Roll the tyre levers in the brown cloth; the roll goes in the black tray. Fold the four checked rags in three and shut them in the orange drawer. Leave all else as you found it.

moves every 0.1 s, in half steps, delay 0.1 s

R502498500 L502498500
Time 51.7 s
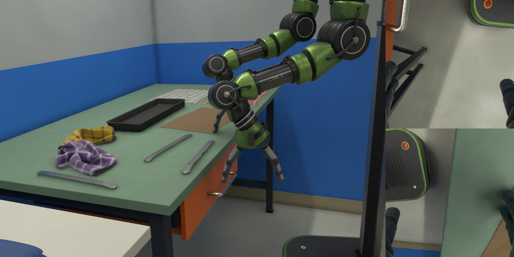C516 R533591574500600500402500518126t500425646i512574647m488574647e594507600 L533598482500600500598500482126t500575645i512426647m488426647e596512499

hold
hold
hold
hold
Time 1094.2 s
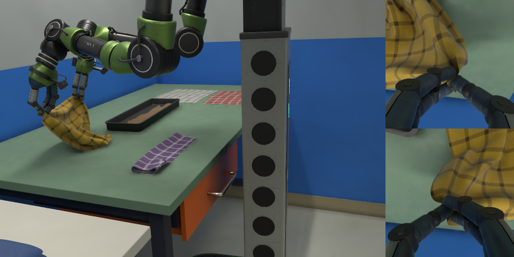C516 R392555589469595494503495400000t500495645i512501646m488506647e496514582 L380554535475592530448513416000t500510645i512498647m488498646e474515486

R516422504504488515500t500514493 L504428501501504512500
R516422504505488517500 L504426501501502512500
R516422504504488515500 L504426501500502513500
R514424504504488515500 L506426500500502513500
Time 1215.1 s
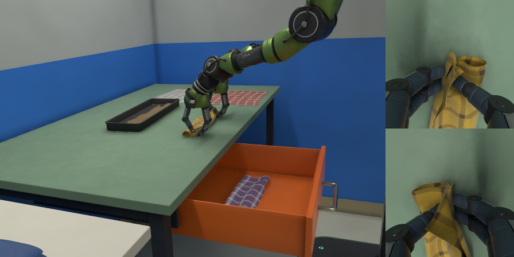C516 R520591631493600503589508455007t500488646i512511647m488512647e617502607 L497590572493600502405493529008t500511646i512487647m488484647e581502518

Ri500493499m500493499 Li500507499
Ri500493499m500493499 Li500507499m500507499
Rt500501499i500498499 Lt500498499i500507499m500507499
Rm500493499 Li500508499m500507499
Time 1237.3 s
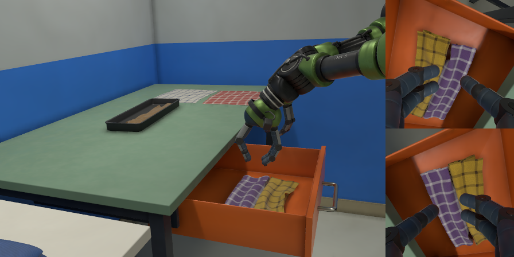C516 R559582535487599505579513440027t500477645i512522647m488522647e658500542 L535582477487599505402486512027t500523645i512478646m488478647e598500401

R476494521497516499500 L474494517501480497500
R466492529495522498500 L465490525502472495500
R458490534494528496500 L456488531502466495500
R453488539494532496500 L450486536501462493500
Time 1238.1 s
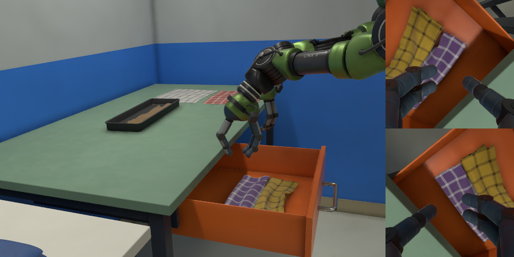C516 R548580545491600503560508421032t500475645i512524647m488524647e646504535 L523579485491600504402492480032t500525645i512476646m488476647e592505417

R443492545497536497500 L440492539500456494500
R437498547496536495500 L437498541500458494500
R432502550496536495500 L431502543500456494500
R428504551498536494500 L429502544500458496500
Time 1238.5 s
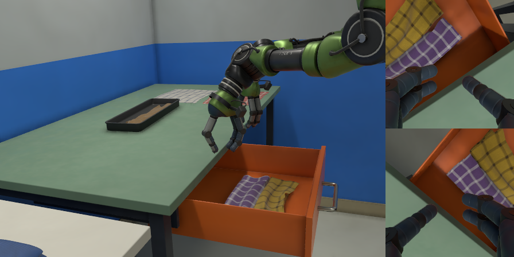C516 R538579552494600502543505410032t500475645i512524647m488524647e634506533 L514578492495600502410496457032t500525645i512476646m488476647e583507430

R428504551498536494500 L428504545500458496500
R428504551498536494500 L429504544498458496500
R431504548498536496500 L433504542498458494500
R438504543498532496500 L442502537498464494500
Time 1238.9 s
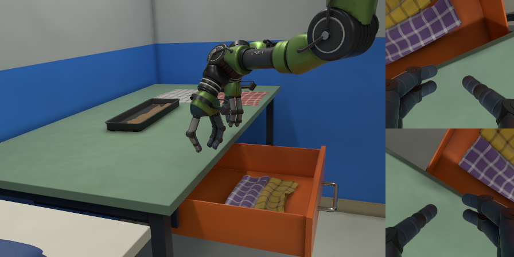C516 R526580560498600501524502403032t500475645i512524647m488524647e616506534 L502579499497600501423499437032t500525645i512476646m488476647e571505444

R450502536498526496500 L450500531498470496500
R463500526499520498500 L463500521499478498500
R476500516499514498500 L477500514500484500500
L490500506
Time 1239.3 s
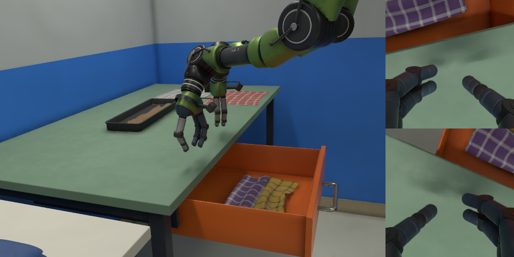C516 R516581567500600500507500400032t500475645i512524647m488524647e600504537 L492580505500600500437500423032t500525645i512476646m488476647e559500457

L497498503500496500500
R500498500 L500498500
hold
hold
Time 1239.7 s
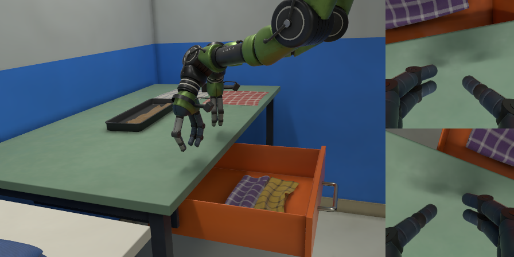C516 R515581568500600500504500400032t500475645i512524647m488524647e599503537 L491580506500600500439500421032t500525645i512476646m488476647e558499458

hold
B500499500
B501495500
B503490500
B505484500
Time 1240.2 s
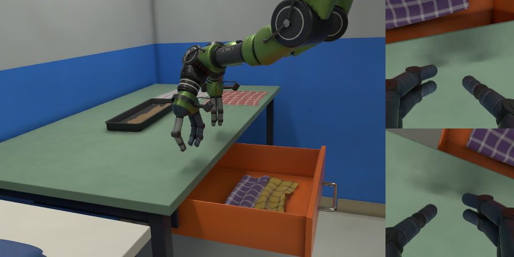C516 R515581568500600500505500400032t500475645i512524647m488524647e599503538 L491580506500600500439500421032t500525645i512476646m488476647e558499459

B506478500
B508473500
B509468500
B511463500
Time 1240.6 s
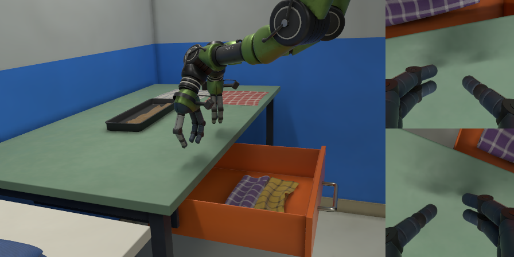C516 R516581577500600500505500400032t500475645i512524647m488524647e600503547 L492580515500600500439500421032t500525645i512476646m488476647e559499468

B512458500
B513454500
B514450500
B515446500
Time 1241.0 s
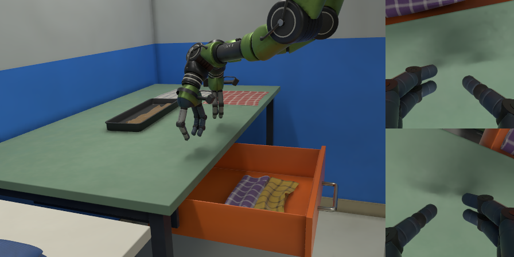C516 R518581595500600500505500400032t500475645i512524647m488524647e602503565 L494580533500600500439500421032t500525645i512476646m488476647e560499486

B516442499
B517439499
B519437500
B519434500
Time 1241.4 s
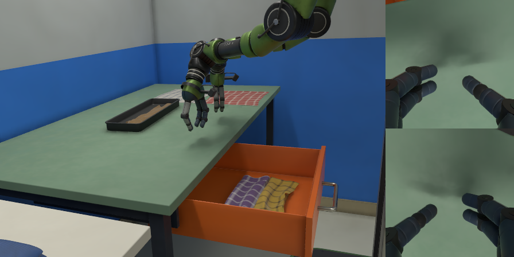C516 R521581620500600500504500400032t500475645i512524647m488524647e604503590 L497580558500600500439500421032t500525645i512476646m488476647e563499511

B519432500
B520430500
B521429500
B520428499
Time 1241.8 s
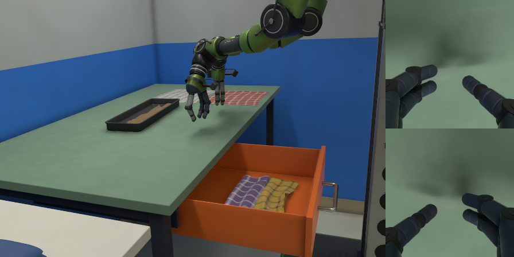C516 R524581650500600500504500400032t500475645i512524647m488524647e608503619 L500580588500600500439500421032t500525645i512476646m488476647e566499540

B520428499
B520429500
B521429500
B520430500
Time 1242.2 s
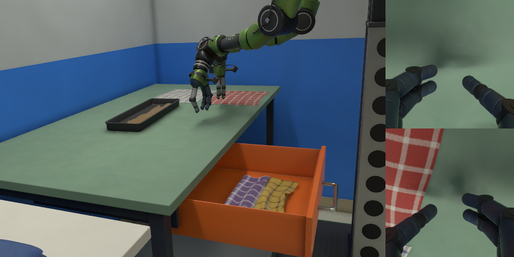C516 R528581682500600500504500400032t500475645i512524647m488524647e611503651 L504580620500600500439500421032t500525645i512476646m488476647e570499572

B520431500
B519434500
B518436500
B517438500
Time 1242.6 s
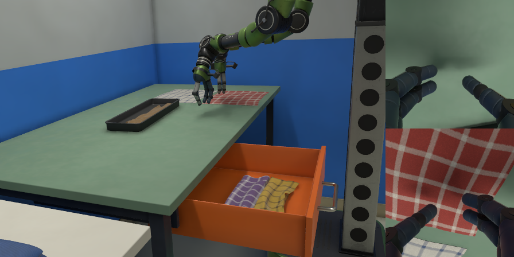C516 R531581712500600500504500400032t500475645i512524647m488524647e614503681 L507580650500600500439500421032t500525645i512476646m488476647e573499602

B516441500
B516445499
B515449499
B514453500
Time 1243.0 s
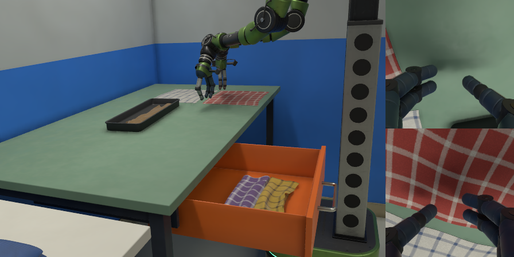C516 R535581741500600500504500400032t500475645i512524647m488524647e618503713 L510580679500600499438500421032t500525645i512476646m488476647e577499634

B512457500
B511462500
B509467500
B508472500
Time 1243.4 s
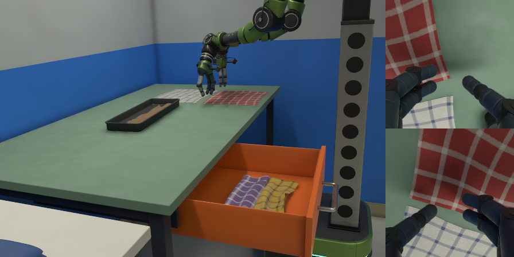C516 R536581760500600500504500400032t500475645i512524647m488524647e620503730 L512580697500600499438500421032t500525645i512476646m488476647e579499651

B506477500
B505482500
B503488500
B502494500
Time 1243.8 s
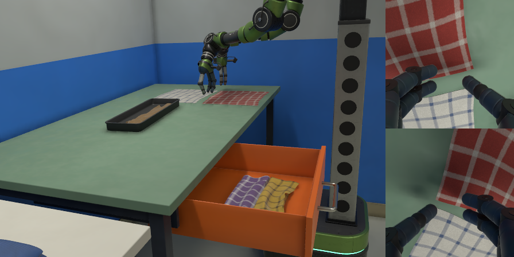C516 R538581768500600500504500400032t500475645i512524647m488524647e621503737 L513580706500600499438500421032t500525645i512476646m488476647e579499658

hold
hold
hold
hold
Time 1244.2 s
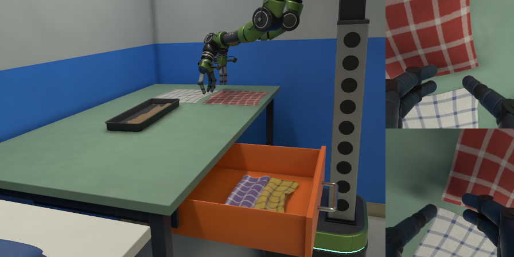C516 R538581770500600500504500400032t500475645i512524647m488524647e621503738 L513580707500600500438500421032t500525645i512476646m488476647e580499660

hold
hold
R502502499 L502502499
R502506495 L502506495500502500500
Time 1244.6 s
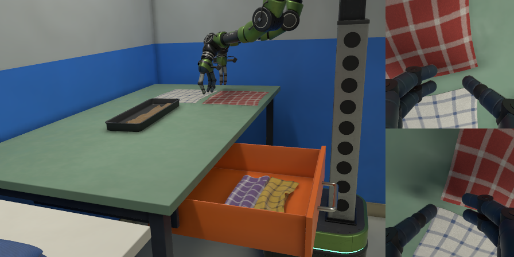C516 R538581770500600500504500400032t500475645i512524647m488524647e621503738 L513580707500600500438500421032t500525645i512476646m488476647e579499660

R502512490 L502512490
R502518488 L502518488500504500500
R501522487 L502524488500504500500
R501526487 L502526488500506500500
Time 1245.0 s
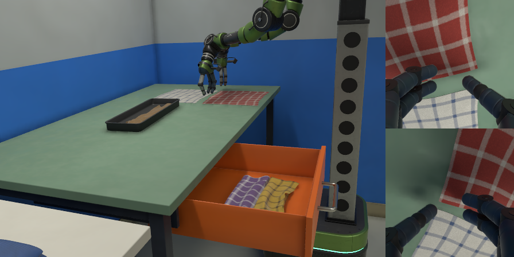C516 R538583768500600500504500400032t500475645i512524647m488524647e620503738 L513582706500600500437500422032t500525645i512476646m488476647e580499659

R503526486 L501528487
R502528484 L503528486501506502500
R502526484 L503528486501506502500
R503524486 L504526488
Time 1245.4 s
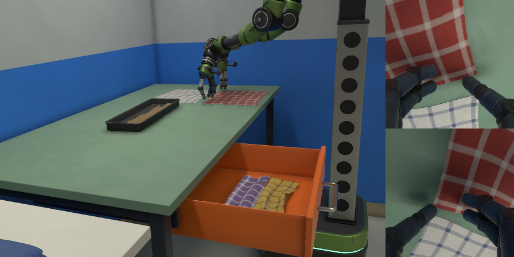C516 R538587767500600500504500400032t500475645i512524647m488524647e619503738 L513587705500600500435500424032t500525645i512476646m488476647e579499659

R504520488500502500500 L502520490500504500500
R503514492 L501514493
L500506496
R501502497
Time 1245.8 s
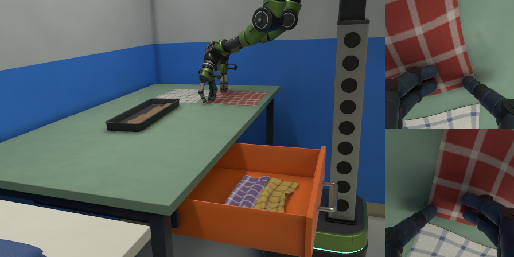C516 R538591765500600500503500400032t500475645i512524647m488524647e618502738 L513590703500600500433500425032t500525645i512476646m488476647e579499659

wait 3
R502502499 L502502499
R502504499i500501500 L502504499
hold
Rm500502501
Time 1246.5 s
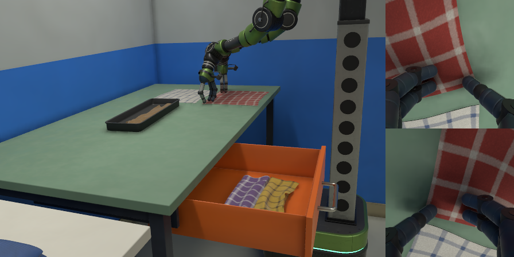C516 R538591765500600500503500400031t500475645i512523646m488523646e618502738 L513591703500600500433500425032t500525645i512476646m488476646e579499659

R500504500
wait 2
Lt500501501
Ri500502500
Ri500502501m500503501
Rt500504501i500496501m500496501 Lt500495500i500504500m500505500
R503506497t500504500
R503506497t500505500i500495500 L504504498t500495500i500504500
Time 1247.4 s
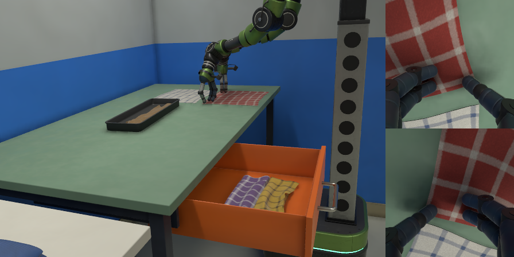C516 R538591765500600499503499400030t500476645i512523647m488523646e617502738 L513591703500600499433499426030t500524646i512477646m488476646e579499659

R504506498t500506500i500494500m500495500 Lt500495500i500505500m500505500
Ri500494500m500495500 Lt500495500m500505500
R503504501t500505500m500495500 Lt500495500i500504500m500505500
Rt500506500i500494500m500495500 Lt500495500i500505500m500501500
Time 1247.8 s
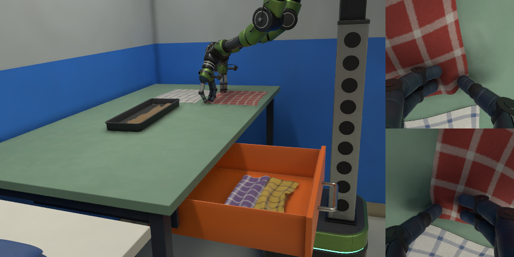C516 R537591764500600499503499400020t500482646i512519647m488520647e617502738 L514591703500600500433500426020t500517645i512482646m488478647e579499659

Rt500506500i500494500m500494500 Lt500495500
R504506500t500506500i500493500 Lt500495500i500505500
Rt500506499i500493499m500497499 Lt500495500i500505500
R505506502t500506499i500493499m500499499 Lt500495500i500505500m500501500
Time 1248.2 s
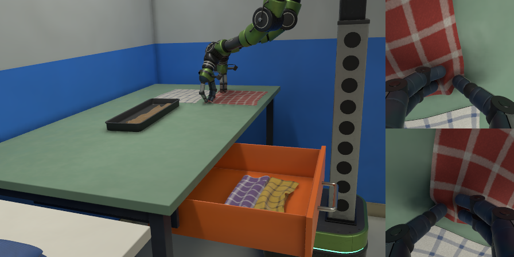C516 R537591764500600499503499400010t500489646i512515648m488517647e617502738 L514591703500600500433500426012t500511645i512487646m488478647e579499659

Rt500505500i500498499 Lt500495500i500505500
Rt500505500 Lt500495500i500505500
Rt500505500 L501506497t500495500i500506500
Rt500503498i500495498m500497499 L501506497t500499499i500502499
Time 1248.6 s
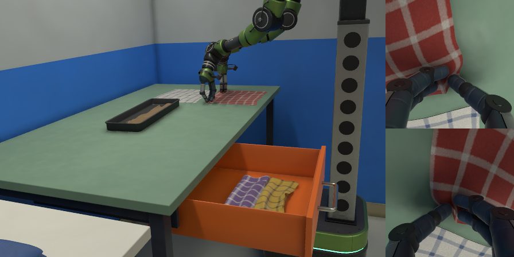C516 R537591764500600499503499400003t500495646i512514647m488517647e617502738 L514591703500600500433500425005t500506645i512490647m488477647e579499659

Rt500507496i500490497m500492498 Lt500494497i500507497m500507498
Rt500511493i500487495m500488496 L501504497t500488494i500512495m500511497
R504506500t500511494i500489496m500488496 Lt500485492i500514494m500514496
Rt500509495
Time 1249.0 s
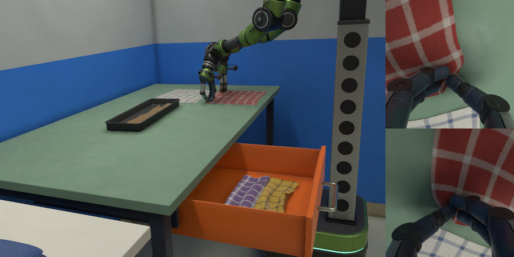C516 R538591764500600500503500400000t500501643i512508645m488514646e617502738 L514591703500600500433500425000t500503645i512491647m488482646e579499659

L503504497m500509497
hold
hold
R503506501 L500506496
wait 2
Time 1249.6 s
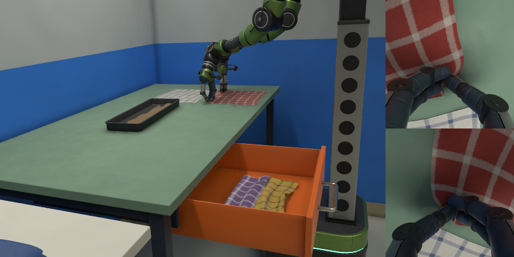C516 R538591764500600499503499400000t500501642i512507645m488514645e617502738 L514591703500600500433500426000t500502644i512492646m488484646e579499659

hold
L501504497
R504506500
R504506498 L503506497
L504506498
R504504498
R504504498 L504504498
Lt500488494
R505506496 L504504498
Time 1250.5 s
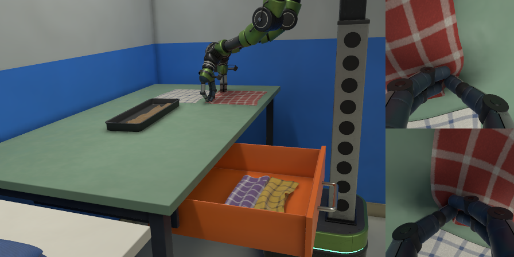C516 R537591764500600500503500400000t500501642i512507645m488514645e617502738 L514591703500600500433500426000t500502644i512492646m488484645e579499659

hold
L504506498
L504506500
L504504500
